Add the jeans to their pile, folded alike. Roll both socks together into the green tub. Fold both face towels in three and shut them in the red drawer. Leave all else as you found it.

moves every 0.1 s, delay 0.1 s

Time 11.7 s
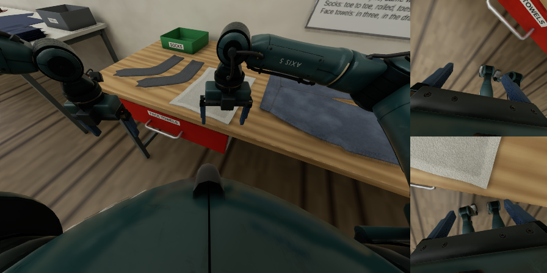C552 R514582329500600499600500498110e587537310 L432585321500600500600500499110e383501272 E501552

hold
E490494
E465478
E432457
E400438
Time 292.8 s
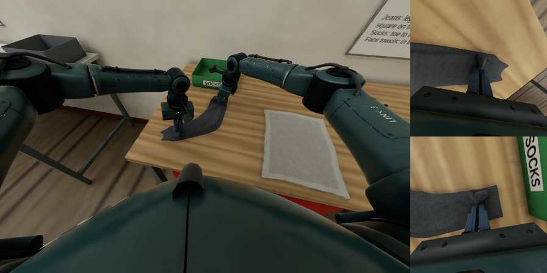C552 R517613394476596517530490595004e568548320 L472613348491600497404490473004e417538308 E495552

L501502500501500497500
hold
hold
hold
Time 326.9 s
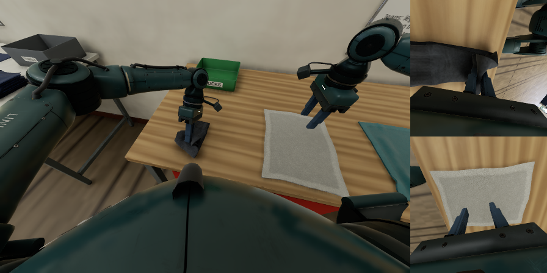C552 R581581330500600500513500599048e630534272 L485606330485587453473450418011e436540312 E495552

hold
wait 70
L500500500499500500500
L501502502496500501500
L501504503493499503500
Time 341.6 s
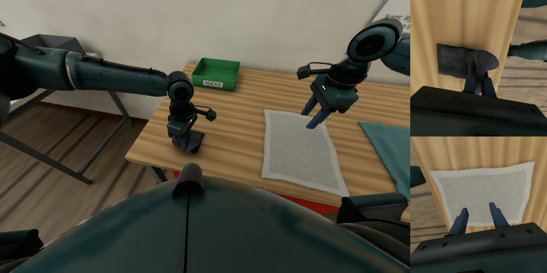C552 R581581330500600500513500599048e630534272 L483605326496599488467488407013e417527307 E495552

L503499510485497506500
L503501509486497505500
L502503507488498504500e521509505
L502503506489498503500
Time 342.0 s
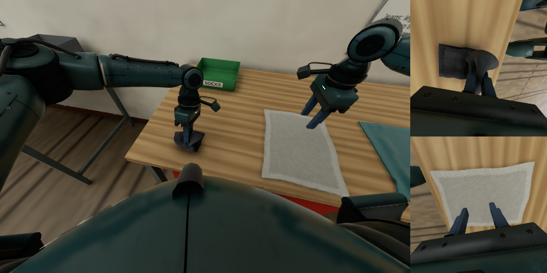C552 R581581330500600500513500599048e630534272 L484605330489593465472464411013e429532311 E495552

L502503507489498503500
L502504507489498504500
L502504507490499504500
L501502504494499502500
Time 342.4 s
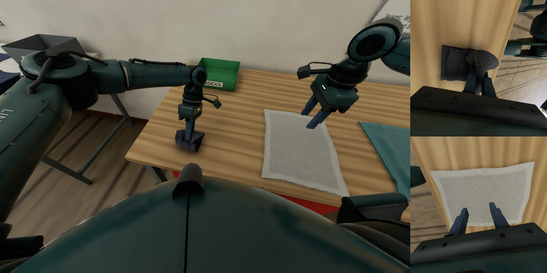C552 R581581330500600500513500599048e630534272 L485606333486586451477449417013e439538312 E495552

L500501501
hold
hold
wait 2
L500500500499500500500
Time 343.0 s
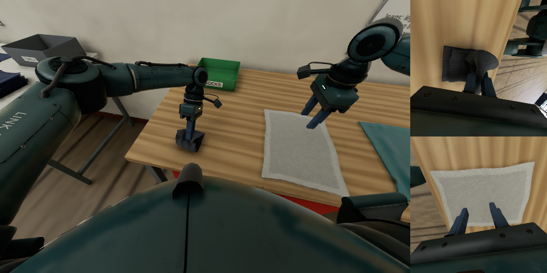C552 R581581330500600500513500599048e630534272 L485606333486585449477448418013e440539312 E495552

L500500501498500501500
L501503503495500502500
L502506506493500502510
L502505507500500500500
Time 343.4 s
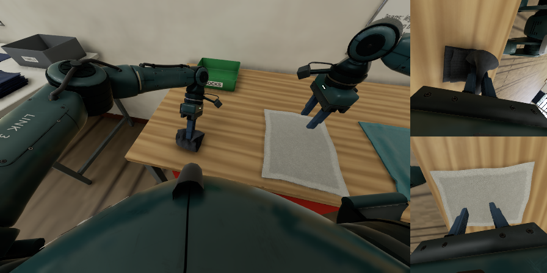C552 R581581330500600500513500599048e630534272 L486607334485582445478443421012e442540313 E495552

L502502506509500498514
L501499506514500496500
Re500500500 L502499506514500496514e480482499
L502498507514500496500
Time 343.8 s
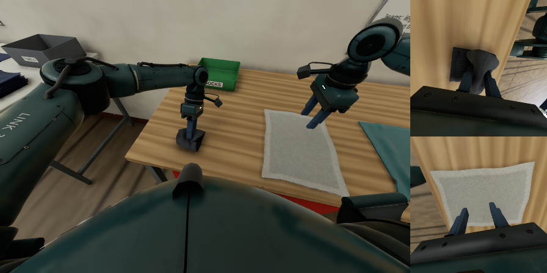C552 R581581330500600500513500599048e630534272 L486608337488589456476454414031e441540313 E495552

L502498506514500496514
L502499508514500496500
L503500510514500496510
L503500511513500496500
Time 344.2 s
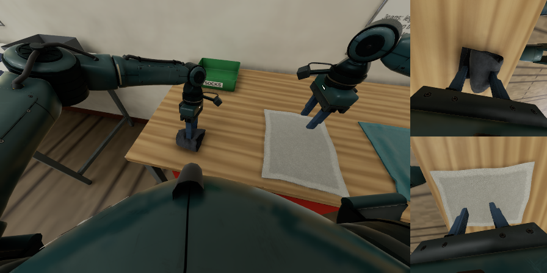C552 R581581330500600500513500599048e630534272 L487608340493597476474475407053e434533312 E495552

L503500511513500496510
L503500511514500496500
L503500510513500496500
L503500509512500496500e492490497
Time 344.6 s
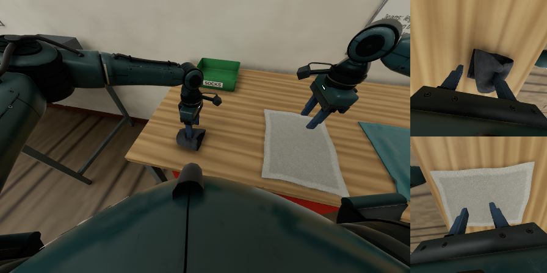C552 R581581330500600500513500599048e630534272 L489608345499600496473495404068e429531311 E495552

L501497506510500497500e493489497
L500483501507500498500
L498470495505500499500
L494470483505500499500
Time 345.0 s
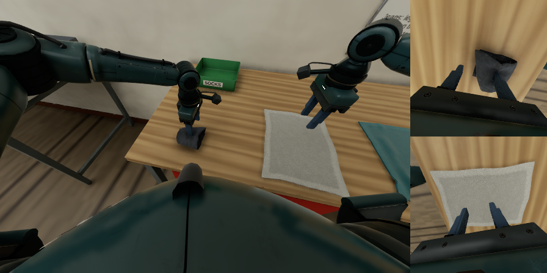C552 R581581330500600500513500599048e630534272 L489603346503600509473509404068e425526309 E495552

L492480473504500499500
L495490479
hold
hold
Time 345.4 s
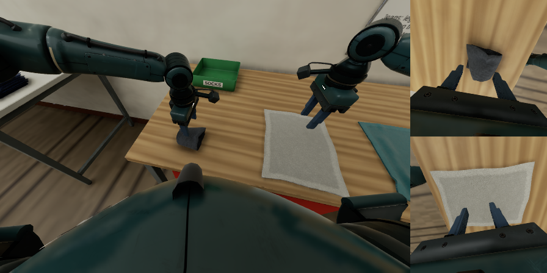C552 R581581330500600500513500599048e630534272 L487595338504599514473514405068e418519306 E495552

hold
hold
hold
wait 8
L498502499498499495507
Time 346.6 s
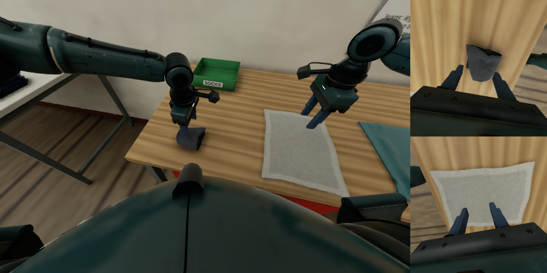C552 R581581330500600500513500599048e630534272 L487595338504599513473514405068e418519306 E495552

L496504499496498489513e479509494
L494506499495497487500
L495506498495497487507
L496505498494497487500
